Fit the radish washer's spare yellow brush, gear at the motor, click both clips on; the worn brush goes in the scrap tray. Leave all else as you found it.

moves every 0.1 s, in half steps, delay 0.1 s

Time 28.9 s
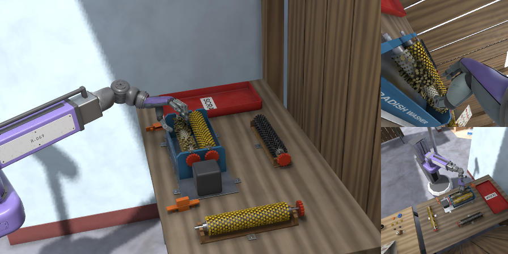C530 R472724650547576455588455516055t515513622i521583623m504583623r487583619l473585606e403698649

R511536488
R514540485
R512538487
R511530488
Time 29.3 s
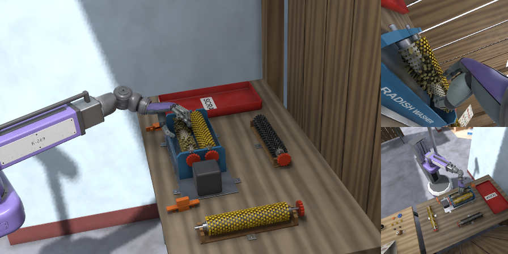C530 R474732648547576455588455516055t515513622i521583623m504583623r487583619l473585606e406705648

R506516492
R502506496
hold
hold
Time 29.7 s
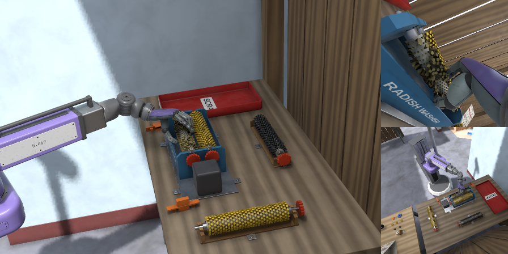C530 R475735647547576455588455516054t515513622i521582623m504583623r487583619l473585606e406707647

hold
Rt500502500i501495500m500497500r500496500l500497501
Rt500504500i500494500m500496500r500495500l500496501
Ri500499500m500495500r500495500l500496501
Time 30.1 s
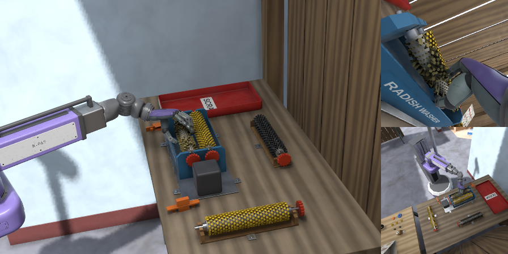C530 R475735647547576455588455516052t515514622i521581623m504581623r487581619l473583606e406707647

Rt501500500m500500501r500495500l500495501
Rt501508499i500494500m500498500r500496500l500496501
Rt502518496i500487499m500495499
Rt502526493i500483498m500492498
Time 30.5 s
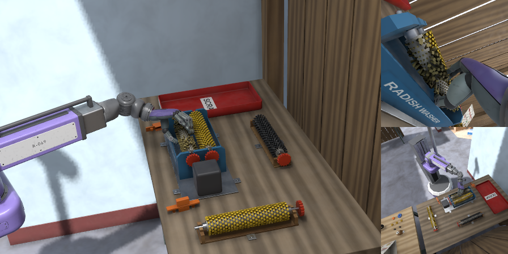C530 R475735647547576455588455516050t515516622i521581623m504581623r487576619l473578607e406707647

hold
R499492499t502526493i499482498m500490498r500497500l500498500
R499482499
R499470499
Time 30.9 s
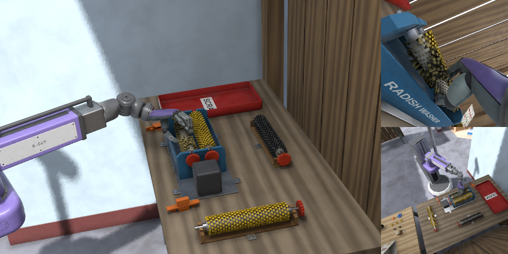C530 R475735647547576455588455516047t515517622i521579623m504579623r487575619l473577607e406707647

R499456499m501492498r500497500
R499452499
R499458499
R499474499t501527492i500483498r500497499
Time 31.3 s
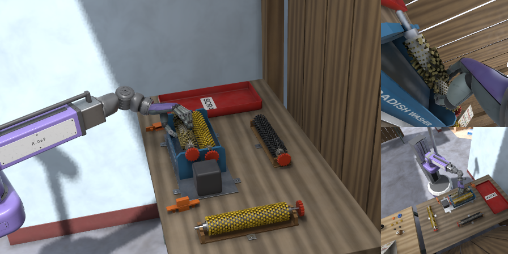C530 R475727647547576455588455516047t516517622i521579623m504579623r487574620l473575607e406700647

hold
hold
hold
R500480503500498500500
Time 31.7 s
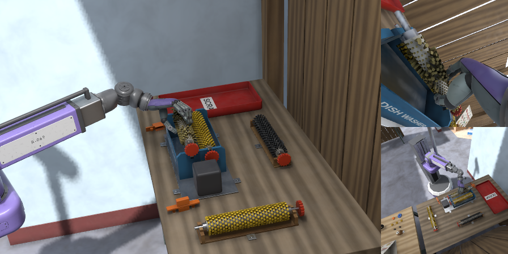C530 R475725647547576455588455516047t516517622i521579623m504579623r487573619l473575607e406699647

R502464511499494499500
R505454530497484500500
R508454549494474502500
R510462563491466502500
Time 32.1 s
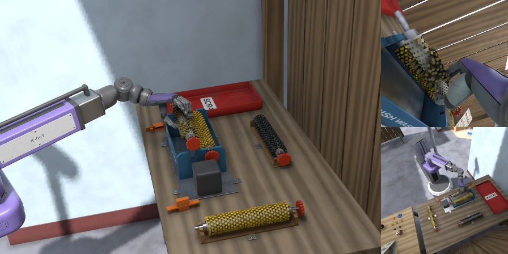C530 R476718651550575457586455523047t516517622i521579623m504579623r487573619l473575607e407693649

R513474572491462502500
R512488574493460504500
R514494576493460504500
R514498579493458504500
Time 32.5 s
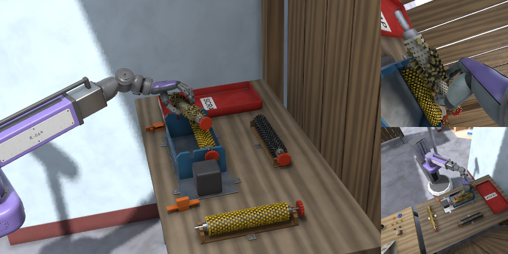C530 R478714664557574465580459544047t516517622i521579623m504579623r487573619l473575607e408690651

R514502579494458505500t500527492r501498500
R516504579496460504500
R520506581496460504500
R526510584496458504500
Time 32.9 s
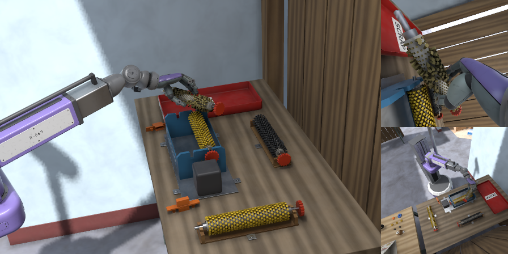C530 R482715683564574479563465569047t515517622i522579623m504579623r488574619l473575607e416689657

R530514585497458505500
R534520587497458505500
R537524587495458507500
R538526589495460507500
